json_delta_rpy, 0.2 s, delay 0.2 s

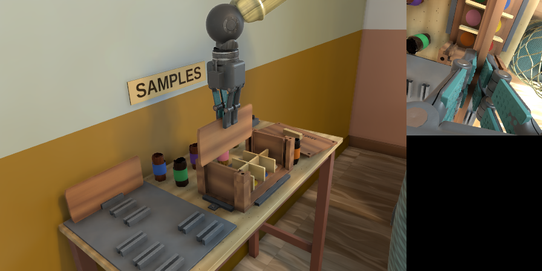R 612 -42 221, 1 0 -100, -100 -5 -1, 8. Camera 125 539 507, 65 -65 -40, -73 -68 -6

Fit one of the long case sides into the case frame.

{"arm": {"position": {"x": -24.6, "y": -33.7, "z": -5.0}, "grip": 0.05}}
